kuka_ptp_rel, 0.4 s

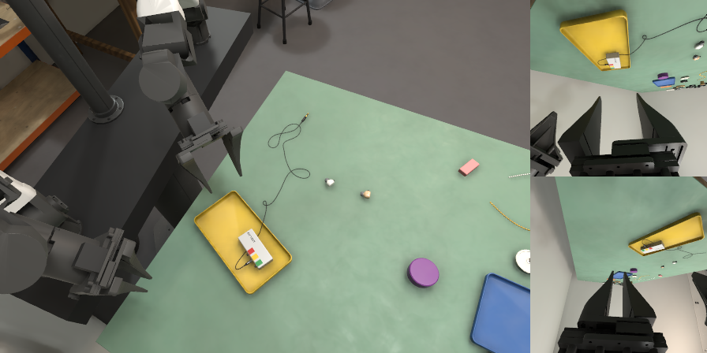R joints -18 -35 141 33 71 -20, 308 -336 159, 69 13 -71, -17 98 1, 17. L joints 61 20 108 0 109 16, 342 -121 131, 65 -50 -57, 60 80 -2, 60. Camera 564 -361 665, -25 44 -87, 93 35 -9

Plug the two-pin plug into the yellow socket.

L: PTP_REL {A1 0.64, A2 -5.64, A3 3.53, A4 3.16, A5 0.65, A6 0.43}
